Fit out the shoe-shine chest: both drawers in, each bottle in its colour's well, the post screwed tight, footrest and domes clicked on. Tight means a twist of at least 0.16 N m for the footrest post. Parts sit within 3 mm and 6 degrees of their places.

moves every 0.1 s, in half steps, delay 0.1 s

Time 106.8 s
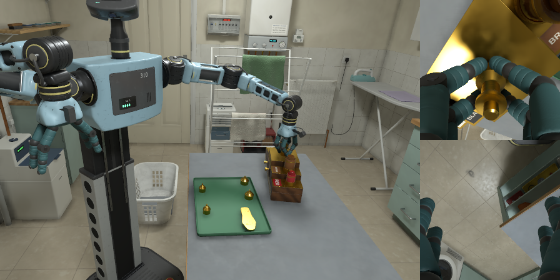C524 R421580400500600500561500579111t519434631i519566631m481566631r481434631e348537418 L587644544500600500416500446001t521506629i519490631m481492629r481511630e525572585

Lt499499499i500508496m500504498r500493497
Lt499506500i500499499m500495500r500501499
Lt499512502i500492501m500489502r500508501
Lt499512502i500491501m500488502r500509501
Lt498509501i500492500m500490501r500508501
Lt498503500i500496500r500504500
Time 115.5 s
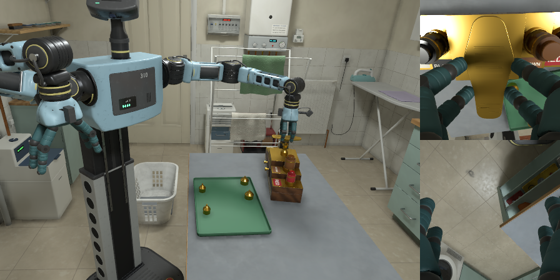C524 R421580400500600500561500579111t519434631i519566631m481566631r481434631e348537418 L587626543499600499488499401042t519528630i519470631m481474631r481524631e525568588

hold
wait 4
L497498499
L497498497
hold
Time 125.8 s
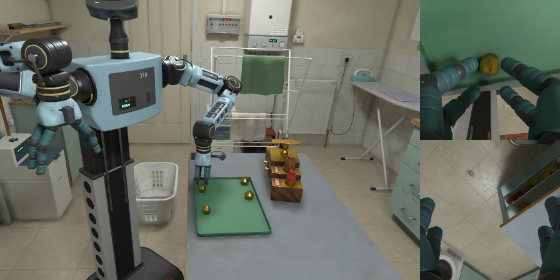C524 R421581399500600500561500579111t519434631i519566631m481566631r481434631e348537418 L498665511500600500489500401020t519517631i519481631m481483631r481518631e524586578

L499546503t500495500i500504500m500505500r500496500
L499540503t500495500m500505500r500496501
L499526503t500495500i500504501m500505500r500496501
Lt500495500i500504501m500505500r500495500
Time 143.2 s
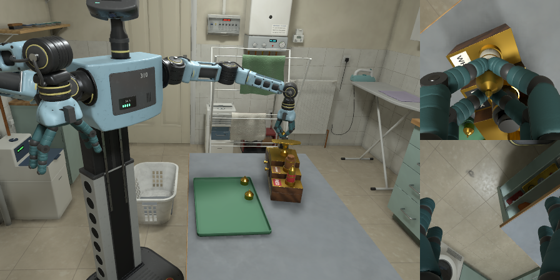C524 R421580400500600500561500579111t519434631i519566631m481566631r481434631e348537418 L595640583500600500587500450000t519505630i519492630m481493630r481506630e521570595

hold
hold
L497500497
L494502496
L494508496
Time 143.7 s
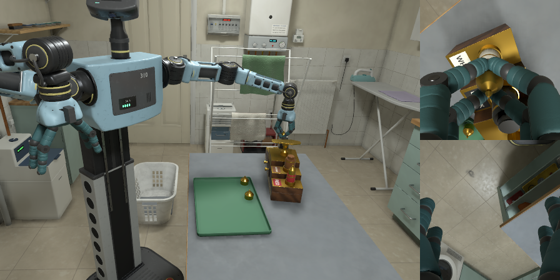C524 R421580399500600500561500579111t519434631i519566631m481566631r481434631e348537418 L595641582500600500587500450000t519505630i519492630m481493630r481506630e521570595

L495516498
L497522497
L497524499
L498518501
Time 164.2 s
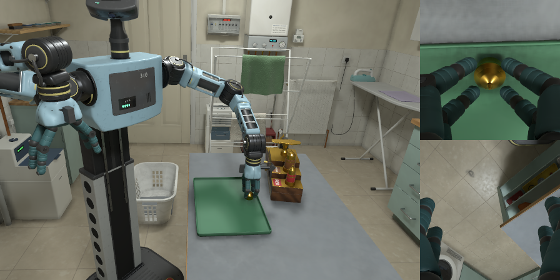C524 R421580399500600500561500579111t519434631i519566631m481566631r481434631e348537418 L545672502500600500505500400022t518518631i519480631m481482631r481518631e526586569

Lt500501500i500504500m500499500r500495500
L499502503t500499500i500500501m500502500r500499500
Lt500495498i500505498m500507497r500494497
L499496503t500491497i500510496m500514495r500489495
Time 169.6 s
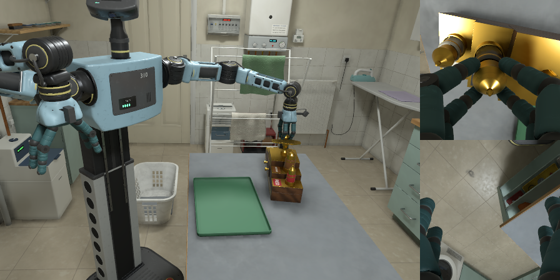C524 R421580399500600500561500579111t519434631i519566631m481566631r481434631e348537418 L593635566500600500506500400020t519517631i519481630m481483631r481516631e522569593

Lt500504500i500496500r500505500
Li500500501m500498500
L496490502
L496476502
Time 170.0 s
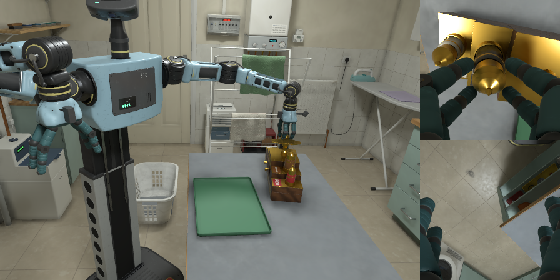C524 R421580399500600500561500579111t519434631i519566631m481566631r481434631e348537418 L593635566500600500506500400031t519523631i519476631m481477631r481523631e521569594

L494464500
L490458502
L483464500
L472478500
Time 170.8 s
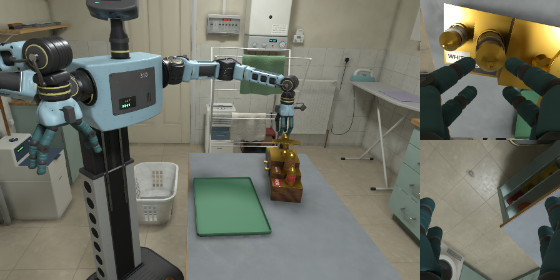C524 R421580400500600500561500579111t519434631i519566631m481566631r481434631e348537418 L588629566501600500506500400030t519523631i519477631m481477631r481523631e519566599

hold
hold
L497500499t500490500i500506499m500510500r500490500
L497502499
L497506499t500496500i500506500m500505500r500496500
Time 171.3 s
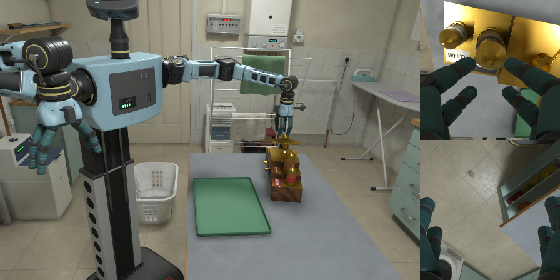C524 R421580399500600500561500579111t519434631i519566631m481566631r481434631e348537418 L588629566500600500506500400027t519521631i519478631m481479631r481521631e519566599

L497510499t500497500i500505500m500504500r500496500
L497512499i500504500r500498500
L498512501t500497499i500504498m500505498r500495498
L498514501t500490496i500516493m500517493r500483493
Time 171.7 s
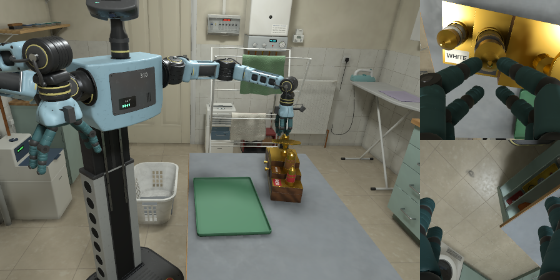C524 R421580399500600500561500579111t519434631i519566631m481566631r481434631e348537418 L588630566500600500506500400012t519513631i519485631m481487631r481514631e519567598

L498514501t500498500i500504499m500504499r500496499
L498518501t500496499i500506498m500503499r500497499
L498522501
L499526503
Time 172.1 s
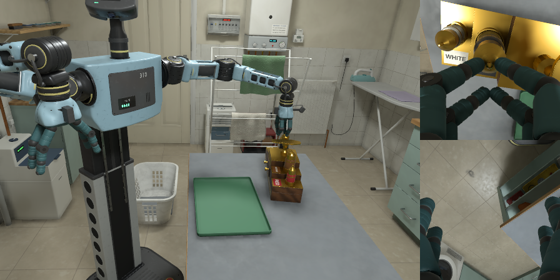C524 R420580399500600500561500579111t519434631i519566631m481566631r481434631e348537418 L588631566501600500507500400010t519512630i519486630m481493629r481507629e519567598

L499530503
L499534503500500504500
L502538504
L506504504500500500500
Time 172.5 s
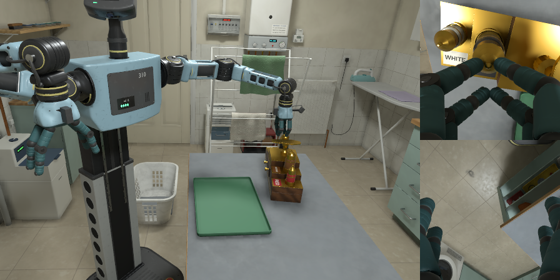C524 R420581399500600500561500579111t519434631i519566631m481566631r481434631e348537418 L588632566503600500507500400011t519511629i519485629m481493629r481507629e519567598

L503504503500500504500
L503504503
hold
hold
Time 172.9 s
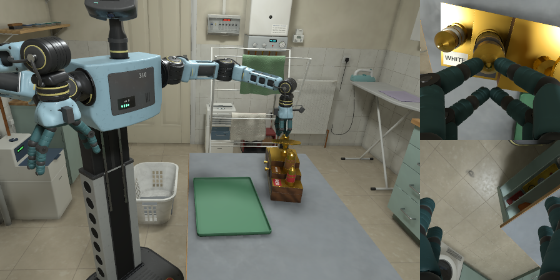C524 R421581399500600500561500579111t519434631i519566631m481566631r481434631e348537418 L588631566502600500507500400010t519512630i519486630m481493629r481507629e519567598

hold
L490486502502500504500t500497499i500506499
L478466505t500499500i500503500m500501500r500499500
L445454507t500501500i500499500m500499500r500501500
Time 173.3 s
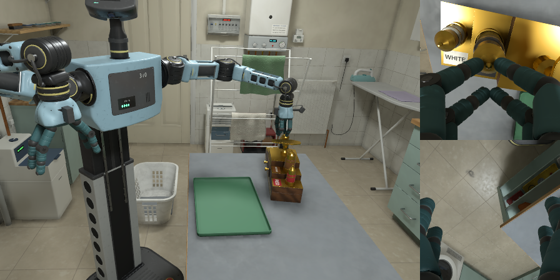C524 R421581399500600500561500579111t519434631i519566631m481566631r481434631e348537418 L588631566501600500507500400006t519510629i519488629m481493629r481507629e518567599

L408450513t500505500i500494500m500497500r500503500
L379454515t500516501i500483501m500482501r500517501
L369460516t500515501i500487501m500482502r500518502
L382468513499500503500i500490501m500485502r500515502
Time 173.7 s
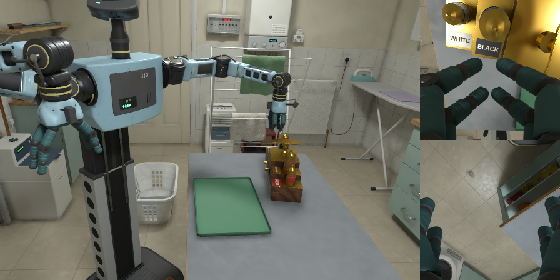C524 R421580399500600500561500579111t519434631i519566631m481566631r481434631e348537418 L577624567501600501507501400019t519517630i519482630m481488629r481512629e511564607

L407478510m500492501r500508501
L439488505
Lt500501500r500502500
hold
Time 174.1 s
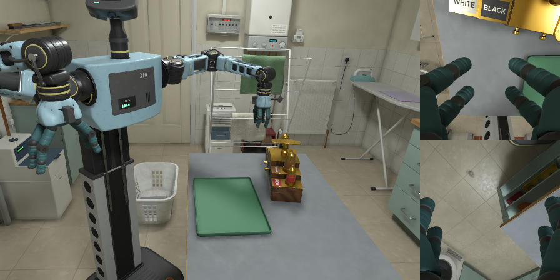C524 R421580399500600500561500579111t519434631i519566631m481566631r481434631e348537418 L561620569501600500507500400038t519527631i519473631m481473631r481526631e501560616

L494498502m500499500r500501500
hold
hold
hold
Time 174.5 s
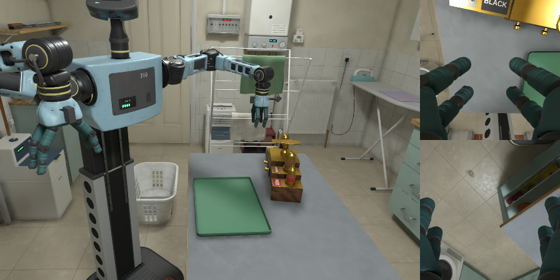C524 R421580399500600500561500579111t519434631i519566631m481566631r481434631e348537418 L560620569500600500507500400039t519528631i519472631m481472631r481528631e500559617

hold
hold
hold
hold
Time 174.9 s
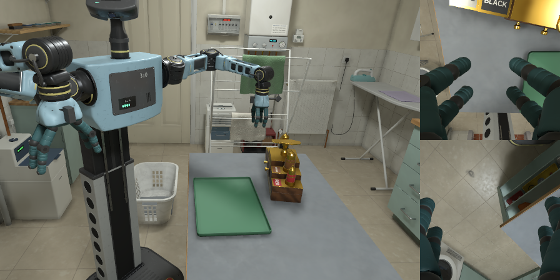C524 R421580399500600500561500579111t519434631i519566631m481566631r481434631e348537418 L560620569500600500507500400039t519528631i519472631m481472631r481528631e500559617

hold
hold
hold
hold
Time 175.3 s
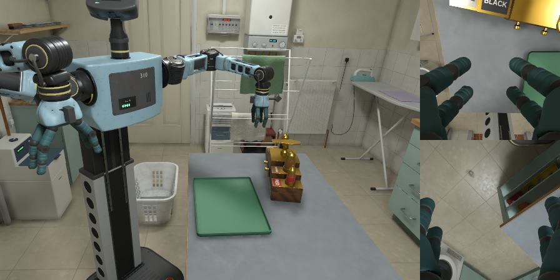C524 R421580399500600500561500579111t519434631i519566631m481566631r481434631e348537418 L560620569500600500507500400039t519528631i519472631m481472631r481528631e500559617

done
